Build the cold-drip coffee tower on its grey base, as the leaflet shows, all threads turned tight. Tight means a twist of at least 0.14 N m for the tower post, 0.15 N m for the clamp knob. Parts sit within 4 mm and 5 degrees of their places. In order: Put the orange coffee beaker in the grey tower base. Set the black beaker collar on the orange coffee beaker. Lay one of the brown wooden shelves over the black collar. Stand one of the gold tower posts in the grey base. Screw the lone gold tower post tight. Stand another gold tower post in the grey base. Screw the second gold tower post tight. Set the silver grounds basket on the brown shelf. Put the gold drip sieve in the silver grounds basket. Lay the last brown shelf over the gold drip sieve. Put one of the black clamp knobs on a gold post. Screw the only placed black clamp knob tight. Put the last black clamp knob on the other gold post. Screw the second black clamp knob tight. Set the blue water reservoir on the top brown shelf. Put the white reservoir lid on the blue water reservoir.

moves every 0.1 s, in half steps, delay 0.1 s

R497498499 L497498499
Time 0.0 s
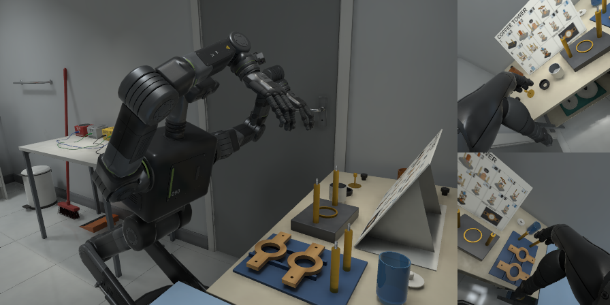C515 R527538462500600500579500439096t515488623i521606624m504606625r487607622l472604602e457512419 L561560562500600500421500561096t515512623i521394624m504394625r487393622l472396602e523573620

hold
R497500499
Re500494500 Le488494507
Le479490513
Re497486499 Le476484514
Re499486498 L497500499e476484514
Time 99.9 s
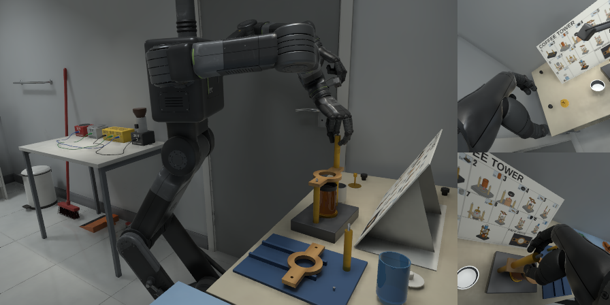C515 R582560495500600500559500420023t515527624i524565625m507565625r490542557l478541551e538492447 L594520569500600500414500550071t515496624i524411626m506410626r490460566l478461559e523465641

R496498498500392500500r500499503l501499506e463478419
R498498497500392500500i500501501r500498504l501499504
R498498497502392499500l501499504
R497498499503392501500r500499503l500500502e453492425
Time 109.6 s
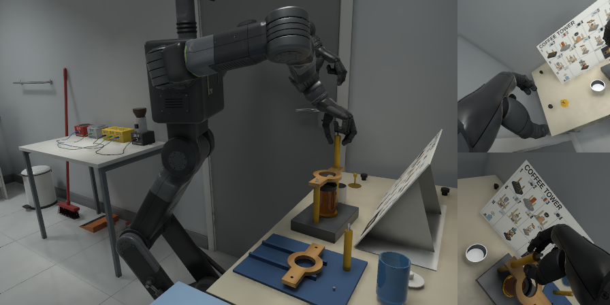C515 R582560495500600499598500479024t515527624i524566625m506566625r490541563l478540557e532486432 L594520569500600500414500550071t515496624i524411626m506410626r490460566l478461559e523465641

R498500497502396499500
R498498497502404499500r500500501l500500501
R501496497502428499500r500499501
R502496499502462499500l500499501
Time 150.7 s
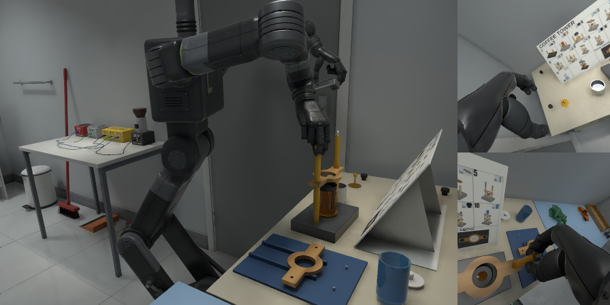C515 R559559467501600500511500401010t515533624i524558626m506559625r490543556l478541551e528483427 L594520569500600500414500550071t515496624i524411626m506410626r490460566l478461559e523465641

R497498499501502502500
R496498500t502509497i499494498m500495498
Rt502507498i499495498m500496498
hold
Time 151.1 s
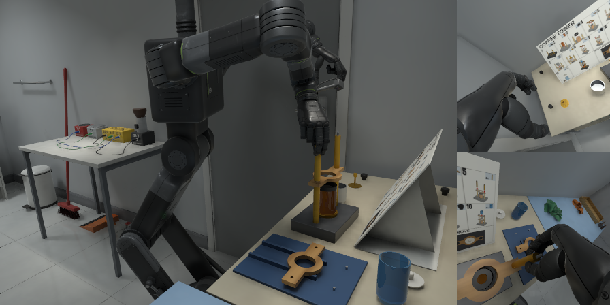C515 R559559467500600500506500400010t515533624i524558626m506558625r490543556l478541551e528482428 L594520569500600500414500550071t515496624i524411626m506410626r490460566l478461559e523465641

hold
R497498499500498500500t501506498i499496498m500496498
R497498499502494499500t500502499i500498499m500499499
R497498499500482500500t500499500i500501500m500501500
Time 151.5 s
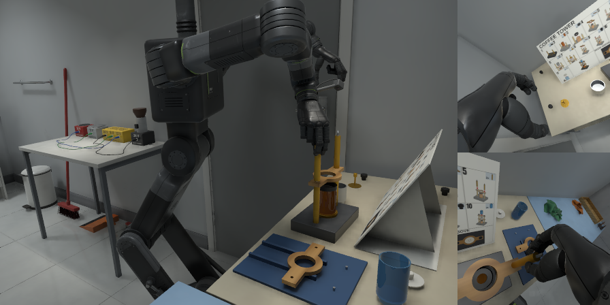C515 R559559467500600500506500400011t515533624i524558625m506559625r490543556l478541551e528482428 L594520569500600500414500550071t515496624i524411626m506410626r490460566l478461559e523465641

R497498499500466500500t500499500m500501500
R499498498500432500500t500498500i500501500m500502500
R499498498502402499500t500497500i500502500m500502500e461476454
R496498498500382500500t500495500i500506500m500505500r500500501l500500501
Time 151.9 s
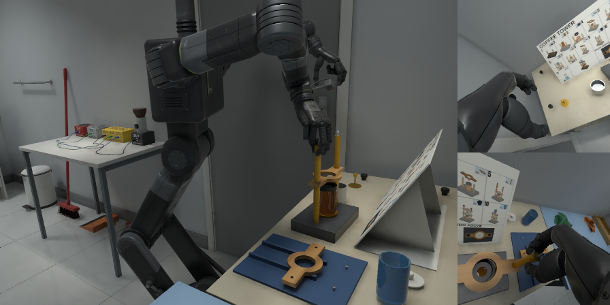C515 R559559468500600500536500407015t515531624i524560625m506562625r490543556l478541551e526481425 L595520569500600500414500550071t515496624i524411626m506410626r490460566l478461559e523465641

R496498498499376498500t500497500r500498504e429478424
R496498498499376498500i499504500r500499503l501498505
R496498498502376499500r500498506l500499503e404492417
R496498498500376500500r500499505l501498504
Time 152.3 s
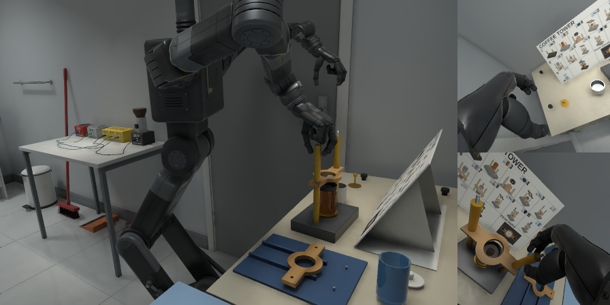C515 R559559468500600500592500462023t515528624i524566625m506566625r490541559l478540554e515477412 L594520569500600500414500550071t515496624i524411626m506410626r490460566l478461559e523465641

R498498497502378499500r500500504l501498503e411486444
R498498497502396499500r500500502l501499503
R499496498502412499500r500500502
R498498501503426501500m501500500e496442521
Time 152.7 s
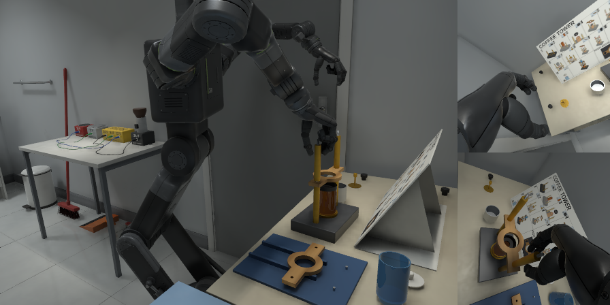C515 R558560467500600500594501535024t515527624i523566625m506566625r490540564l479538558e499475400 L594520568500600500414500550071t515496624i524411626m506410626r490460566l478461559e523465641

R502498499502436499500r500500501l500501501e511436533
R505496497501448497500e509462523
R503498498499458498500l500500501e499512494
R499498498500460500500
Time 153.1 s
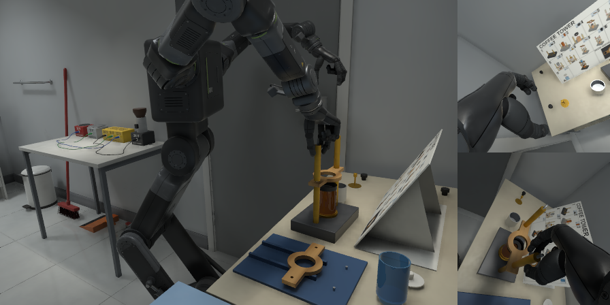C515 R559559467500600500573500568024t515527624i523566625m507566625r490540566l479539559e499465404 L594520569500600500414500550071t515496624i524411626m506410626r490460566l478461559e523464641

R496498498500460500500
R496498498502460499500e487578466
R497500499500456500500e493582472
R498500501500436500500e505594481
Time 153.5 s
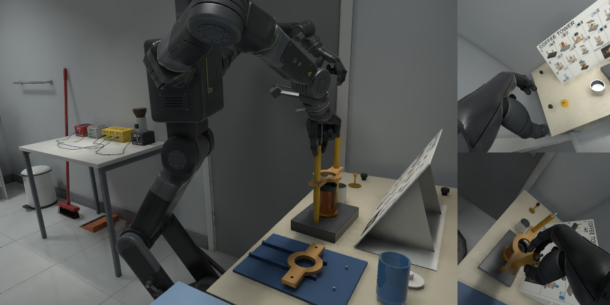C515 R559559467500600500553500585024t515527624i523566625m507566625r490540566l479539560e497476399 L594520568500600500414500550071t515496624i524411626m506410626r490460566l478461559e523465641

R498498501500414500500e523596496
R498498501502426499500
R499498498502458499500
hold
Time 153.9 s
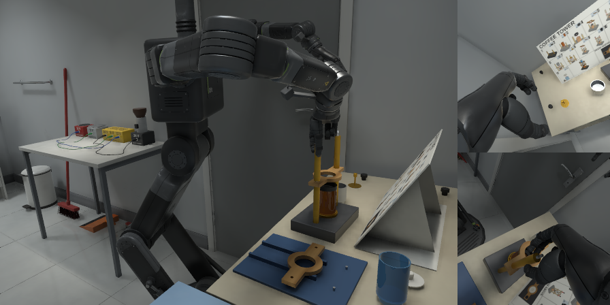C515 R559559467500600500510500599024t515527624i523566625m507566625r490540566l479539560e500492397 L594520569500600500414500550071t515496624i524411626m506410626r490460566l478461559e523464641

R497498499
hold
hold
Ri500499500m500499500
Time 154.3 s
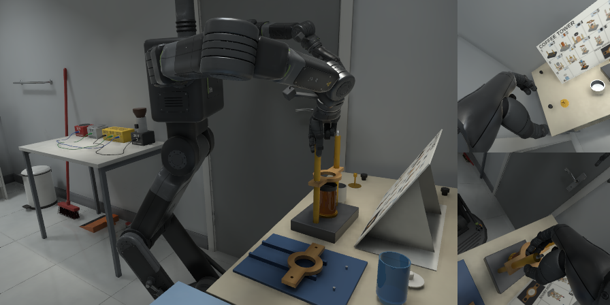C515 R559559467500600500508499600024t515527624i523566625m507566625r490540566l479539560e500493398 L594520569500600500414500550071t515496624i524411626m506410626r490460566l478461559e523464641

Rt500504500i500495500m500495500
Ri500495500
R497498499500502500500t500504500i500494500m500495500
Rt500503500i500494500m500495500
R497498499500506500500t500499500i500494500m500495500
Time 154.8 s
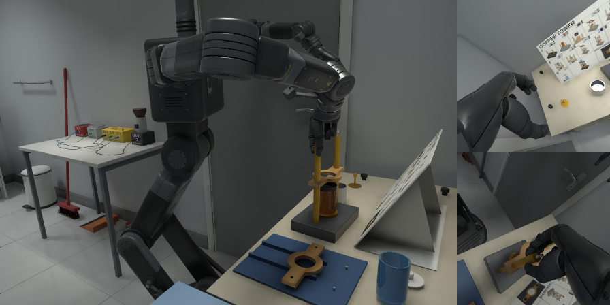C515 R559559467500600500509500600014t515531624i524560626m507560625r490540566l479539560e500493398 L594520569500600500414500550071t515496624i524411626m506410626r490460566l478461559e523464641

R500498500500522500500t500498500i500494500m499500500
R499498498500544500500t501505499i500498499m499498499l500500499
R498498497500560500500t501510498i499496498m499496498r500500498l501501498e468470486
R498498497500568500500r500500497l501500497
